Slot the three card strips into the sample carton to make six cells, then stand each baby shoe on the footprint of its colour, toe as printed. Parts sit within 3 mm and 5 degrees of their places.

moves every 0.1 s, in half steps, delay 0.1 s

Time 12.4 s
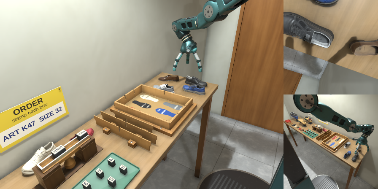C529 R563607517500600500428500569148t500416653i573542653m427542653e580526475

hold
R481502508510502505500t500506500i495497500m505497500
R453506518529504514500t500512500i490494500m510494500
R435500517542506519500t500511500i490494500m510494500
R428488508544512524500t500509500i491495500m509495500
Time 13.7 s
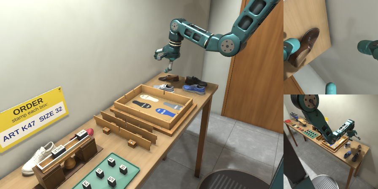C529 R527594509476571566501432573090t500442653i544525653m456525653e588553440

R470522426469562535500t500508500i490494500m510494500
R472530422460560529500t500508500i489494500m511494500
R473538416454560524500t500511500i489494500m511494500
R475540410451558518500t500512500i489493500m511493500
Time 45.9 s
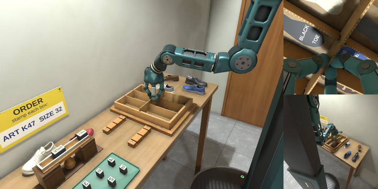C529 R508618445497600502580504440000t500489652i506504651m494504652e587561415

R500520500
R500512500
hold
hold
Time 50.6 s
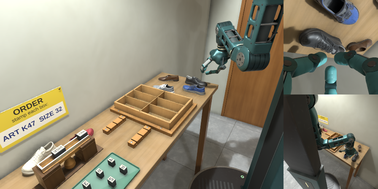C529 R583605494458583538429444543014t500484652i513508652m487508653e597561415

Rt500505500i504502499m496502499
Rt500513493
Rt500514492
Rt500514492i505503501m496502500
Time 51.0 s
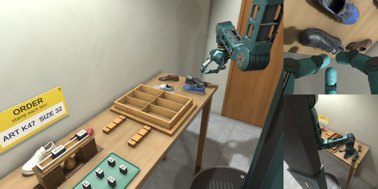C529 R583605494458583538429444543013t500493649i516509651m484509652e597561415

Rt500513490i505503501m495503500
Rt500512490i505503501m495503500
Rt500512489i505503500m495503500
Rt500511489i505503501m495503501
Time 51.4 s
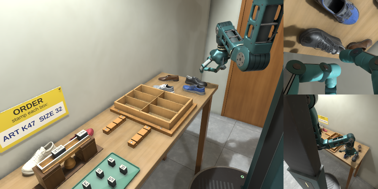C529 R583605494458583538429444543022t500509637i521512652m479512652e597561415

Rt500510488
Rt500509488
Rt500508491
Rt500507492
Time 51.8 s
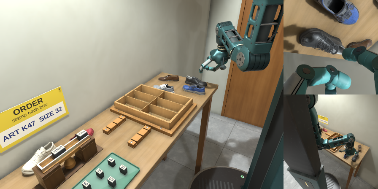C529 R583605494458583538429444543036t500522623i525514653m475514653e597561415

R496502504t500505492
R476512528496500498500
R454524556490500497500t500502495
R438532575486500497500t500501495
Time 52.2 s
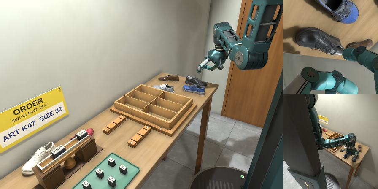C529 R580607498459584536428446544040t500528614i525514653m475514653e597561418

R436540579484500497500t500501495
R454554556488500497500t500501496
R476562528492500497500t500500495
R495554506
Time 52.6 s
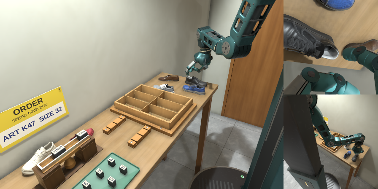C529 R568619512461588526427453549041t500529607i525514653m475514653e591556441

R500536500t500500497
R502520498
hold
Rt500500502
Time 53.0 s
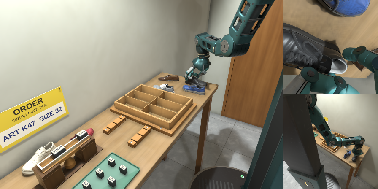C529 R568624512461588526427453549041t500529604i525514653m475514653e591556442

hold
Ri492495500m509495500
Ri490494499m510494499
Ri489494498m511494498
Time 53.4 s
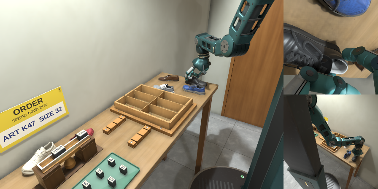C529 R568624512461588527427453549034t500529606i521512653m480512653e591556442

Ri488493496m512493496
Ri487492495m513493495
hold
hold
Rt500501500
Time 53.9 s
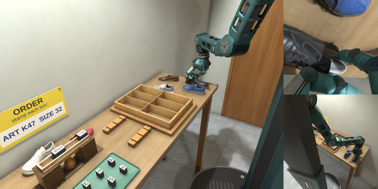C529 R568624512461588527427453549030t500529606i518510653m482510653e591556441

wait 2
R498468500500506500500
R492434501502512502500
R472412504515522507500
R448412504523532510500
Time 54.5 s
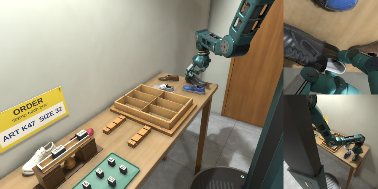C529 R567617512462588529429452552030t500530607i517510653m483510653e591556440

R420430509519540512500
R399454514511540513500
R387472521503538510500
R388482523497536506500
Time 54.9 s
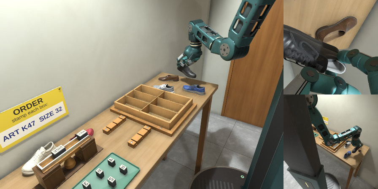C529 R552602515466580550449440562029t500530606i517510653m483510653e587557437

R407486520490526503500
R433488512488516499500
R466492505492508499500
R490496501
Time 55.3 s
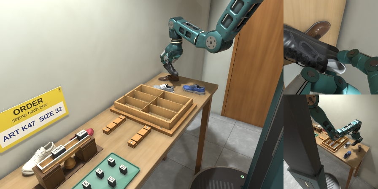C529 R532599519476582551464443574029t500530607i517510653m484509653e575550447

R502498500500500500500
hold
B500500501
B500500508
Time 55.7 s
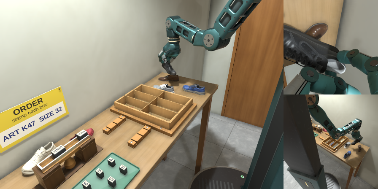C529 R531598519477583551464444575029t500530606i517510653m484509653e574549448

B500500521
R498500498 B500500536
B500500549
R498498496 B500500560
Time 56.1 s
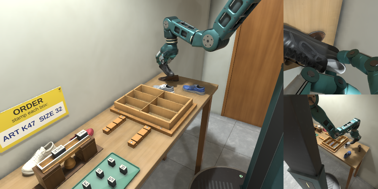C529 R525599514474583549460444573029t500530607i517510653m484509653e572549446

B500500568
B500500573
R500500500 B500500574
B500500571
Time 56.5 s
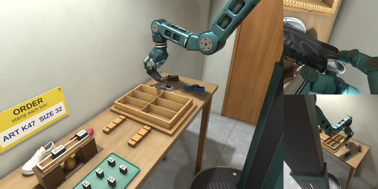C529 R505598493465583543447444563029t500530607i517510653m484509653e565549436

B500500566
B500500558
B500500546
B500500533
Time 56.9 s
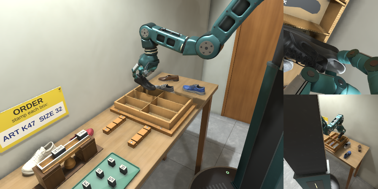C529 R489598467456583535434444550029t500530606i517510653m484509653e560549423

R502500502 B500500518
hold
R502500504
hold
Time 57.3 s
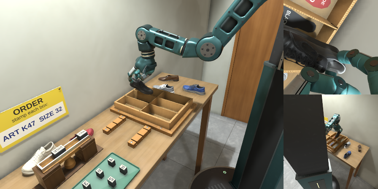C529 R487599461454583532432444547029t500530607i517510653m484509653e559549421

hold
hold
hold
R498512496500500502500
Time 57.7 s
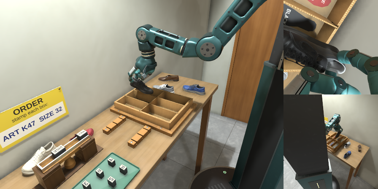C529 R487599462454583532432444547029t500530606i517510653m484509653e559549421

R496526494498500502500
R498540496498500502500
R500548500
R502554500
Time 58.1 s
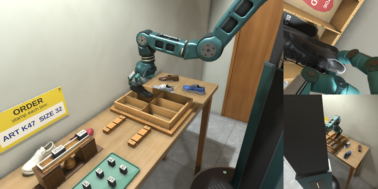C529 R486605461453582532433443548029t500530607i517510653m484509653e560550421

R502550498
R502542498
R502534498
R500522500
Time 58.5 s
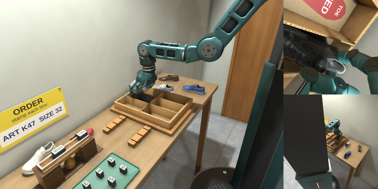C529 R487616461453582532433443548029t500530607i517510653m484509653e560550421

R496512502
R496506502
hold
hold
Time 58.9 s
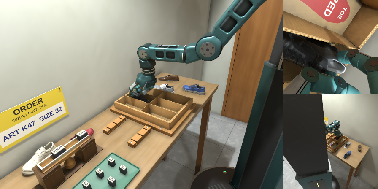C529 R486618461453582532433443548029t500530607i517510653m484509653e559549421

hold
hold
hold
hold
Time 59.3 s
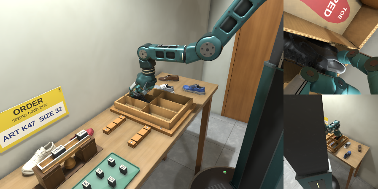C529 R486618461453582532433443548029t500530607i517510653m484509653e559549421

hold
Ri508504500m492504500
Ri507504499m493504499
hold
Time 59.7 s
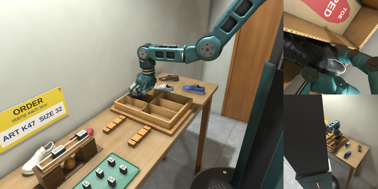C529 R486618461453582532433443548032t500530606i519511653m482511652e559549421

Ri505503500m495503500
Ri501500500m499501500
Rm501500501
Ri498499500
hold
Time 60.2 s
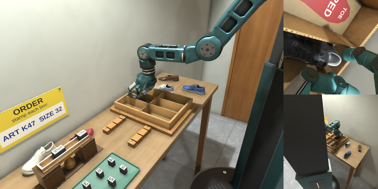C529 R486618461453582532433443548039t500530607i523514652m477513652e559549421

hold
R502464500496506500500
R504430504490514501500
R520424520478536502500
R539440537468558503500
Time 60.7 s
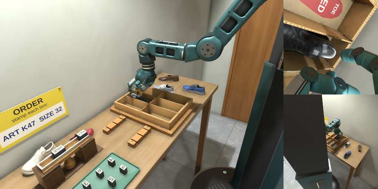C529 R487611461454583531435445553038t500530607i522513652m478513653e560550422

R550464548464568505500
R554488550466572505500
R552498548468572499500
R548500546467572493500
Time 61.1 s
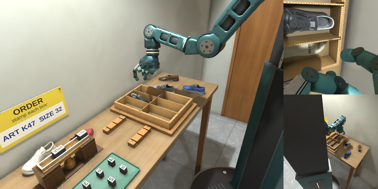C529 R497602470466590529471461587038t500530606i522513652m478513653e563549428

R544500545469572489500
R544500543473574486500
R544498543477576484500
R546500542483576483500
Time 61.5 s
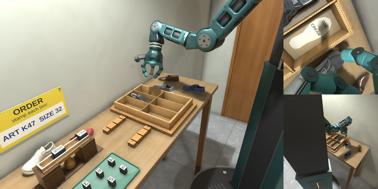C529 R507603480487597520521482596038t500530607i522513652m478513653e564546437

R546500544489576485500
R548500544493578485500
R548498546497578482500
R552500546501578482500
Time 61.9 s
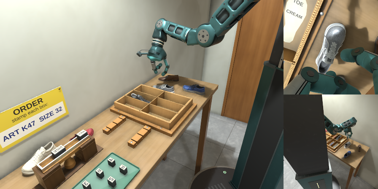C529 R519603490511599510574485566038t500530606i522513652m478513653e566543444

R554500550506576479500
R557500554508574479500
R552500550508562481500
R545500540509546485500
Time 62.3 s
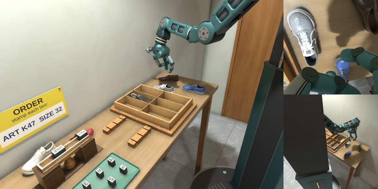C529 R530603500527596503594473523038t500530607i522513652m478513653e567541447

R528500524507526491500
hold
hold
hold
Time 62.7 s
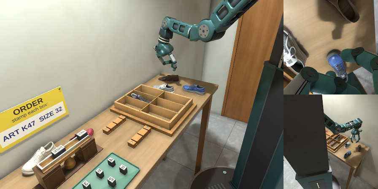C529 R536603505534594500594466500038t500530606i522513652m478513653e568540449

hold
hold
B502500497
B508500487
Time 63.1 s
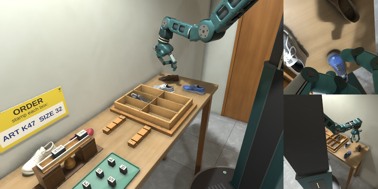C529 R536603505534594501594466501038t500530607i522513652m478513653e568540449

B516500472
R498500500 B525499457
B532498445
R496502502 B537498436
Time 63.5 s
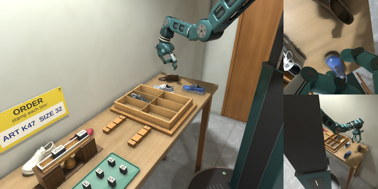C529 R539602511534594498594466492038t500530607i522513652m478513653e564540452

R498502502 B541497431
B543497428
B543497428
B541497431
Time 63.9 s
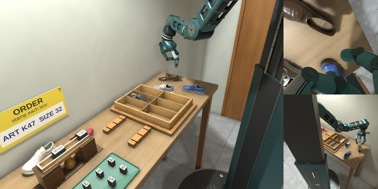C529 R544602521533594491591466475038t500530606i522513652m478513653e559540458

B537498437
B532498447
B525499458
B517499471
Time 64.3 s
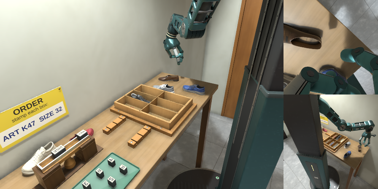C529 R551603530530594485583466457038t500530607i522513652m478513653e553540466

R502498498 B508500486
R500498498
hold
hold
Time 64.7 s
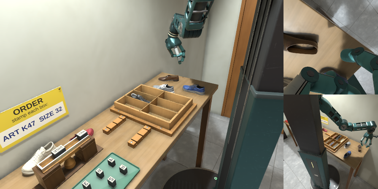C529 R552603532530594484582466454038t500530606i522513652m478513653e552540467

R500500500
hold
hold
hold
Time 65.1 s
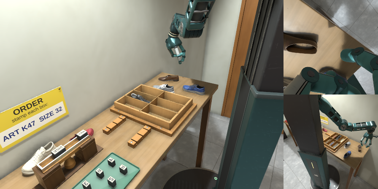C529 R553603532530594484582466454038t500530607i522513652m478513653e552540467

hold
R500500526
R500500548498498500500
R499498540
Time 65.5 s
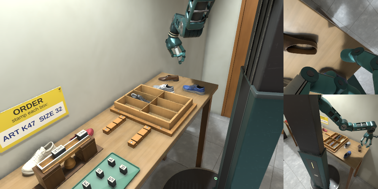C529 R553603534530594484582466453038t500530606i522513652m478513653e552538469

hold
hold
hold
hold
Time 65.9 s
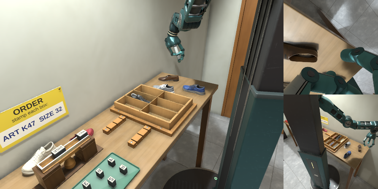C529 R553603539530594483582466455038t500530607i522513652m478513653e552532475

hold
hold
R498502502
hold
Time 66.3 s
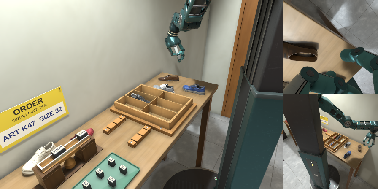C529 R553603539530594483582466455038t500530607i522513652m478513653e552532475

hold
hold
Ri505503500m495503500
hold
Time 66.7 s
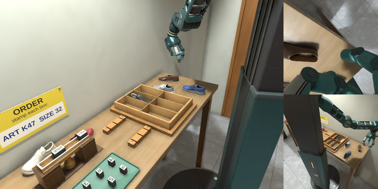C529 R553603539530594483582466454038t500530606i522513652m478513653e552532475

Rm496502500
hold
hold
hold
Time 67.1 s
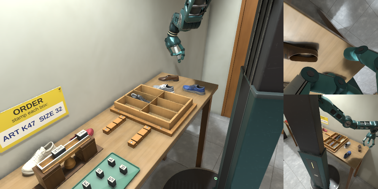C529 R553603539530594483582466455045t500530607i527516652m473515653e552532475

hold
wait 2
R486520477500490500500
R472542452500480500500
R465558437500472500500
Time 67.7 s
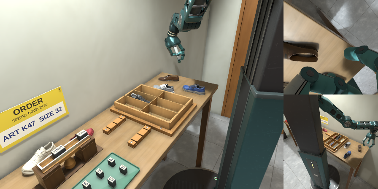C529 R552604537530594484583466457045t500530607i527516652m473515653e551534473

R465562439502468500500
R474564456500476500500
R488560481500486500500
R498548496
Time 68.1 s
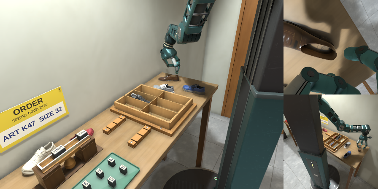C529 R545617525533594491590466474045t500530607i527516652m473515653e549544462

R500534502
R500516502
hold
hold
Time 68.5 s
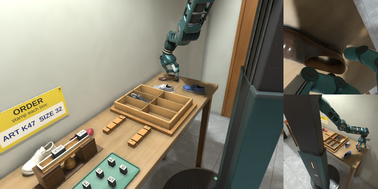C529 R545625525533594491591466477045t500530607i527516652m473515653e548543464

hold
hold
Ri493496502m507496502
Ri491495500m510494499
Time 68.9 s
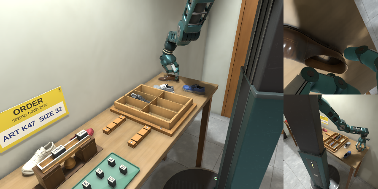C529 R545625525533594492591466476045t500530606i527516652m473515653e548543464

Ri490494499m511494498
Ri488493497m513493496
Ri488493496m512493495
Ri488493496m513493495
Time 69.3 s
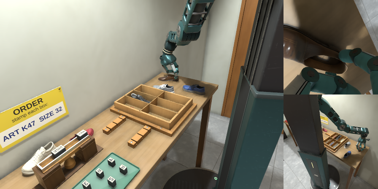C529 R545625525533594492591466476032t500530607i519511653m482511653e548543464

Ri488493495
hold
Ri489494495
Ri489494495
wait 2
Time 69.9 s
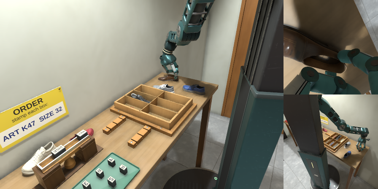C529 R545625525533594492591466476030t500530607i518510653m483510653e548543464

R500474500
R500444500
R502422500
R502412498
